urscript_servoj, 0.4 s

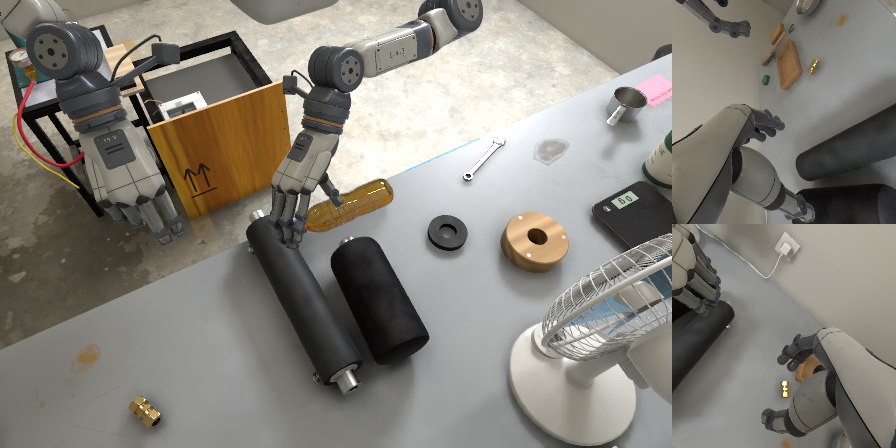R joints 6 114 -40 128 44 -23 67, 353 -346 306, 0 0 -100, 100 0 0, 55, tips 15 11 125, 24 82 125, 6 82 125, -10 40 66, -21 39 60. L joints 46 5 -75 94 23 -61 0, 415 -153 237, 40 6 -92, -25 97 -5, 94, tips 15 8 124, 21 -102 125, 4 -101 125, -12 -102 122, -28 -101 104. Torso joints 769. Camera 784 -311 815, -49 27 -83, 48 88 0
servoj([0.1121, 1.9930, -0.7052, 2.2390, 0.7721, -0.3974, 1.1702]) # right
rq_move(108) # right
set_thumb([0.015, 0.011, 0.125]) # right
set_index([0.024, 0.082, 0.125]) # right
set_middle([0.006, 0.082, 0.125]) # right
set_ring([-0.010, 0.040, 0.066]) # right
set_little([-0.021, 0.039, 0.060]) # right
servoj([0.8059, 0.0942, -1.3061, 1.6382, 0.3969, -1.0591, -0.0079]) # left
rq_move(5) # left
set_thumb([0.015, 0.008, 0.124]) # left
set_index([0.021, -0.102, 0.125]) # left
set_middle([0.004, -0.101, 0.125]) # left
set_ring([-0.012, -0.102, 0.122]) # left
set_little([-0.028, -0.101, 0.104]) # left
set_torso([0.769])

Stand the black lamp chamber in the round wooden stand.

servoj([0.1067, 1.9948, -0.6641, 2.2070, 0.8924, -0.3965, 1.0652]) # right
rq_move(107) # right
servoj([0.8472, 0.0011, -1.4269, 1.5052, 0.4985, -0.9163, -0.2301]) # left
rq_move(6) # left
set_index([0.021, -0.101, 0.125]) # left
set_ring([-0.013, -0.102, 0.122]) # left
set_little([-0.028, -0.102, 0.104]) # left
